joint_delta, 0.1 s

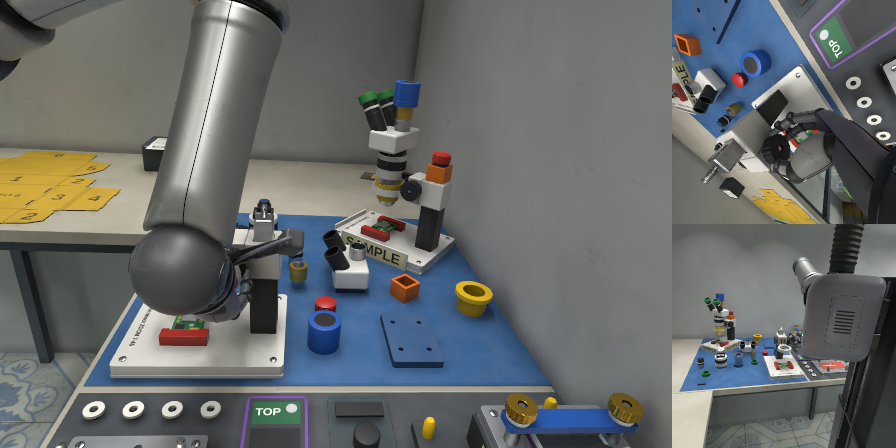R joints 149 59 -87 123 77 -79 -12, 157 -388 138, 95 33 -1, -1 -1 -100, 24, tips 3 20 103, 28 53 104, 7 61 105, -8 37 47. Torso joints 823. Base. Camera -265 -606 413, 89 20 -42, 24 -97 7

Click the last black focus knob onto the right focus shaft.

R505488520513509519504486t518547470i488481491m498473486r500500500 B500500500
